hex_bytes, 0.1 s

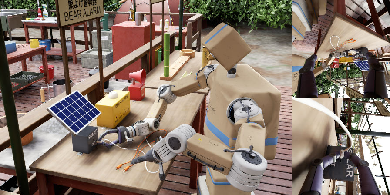R -232 756 1395, -86 4 -50, -1 -100 -5, 2, tips 0 -9 145, 0 10 146. L 17 651 1051, -18 63 76, -97 0 -23, 126, tips 0 75 146, 0 -74 147. Base. Camera 811, 0 35 93, 100 1 0

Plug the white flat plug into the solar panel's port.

7D58008097EB7FE809FFF800800800800800800800800800800800800000800800800800800800800800800
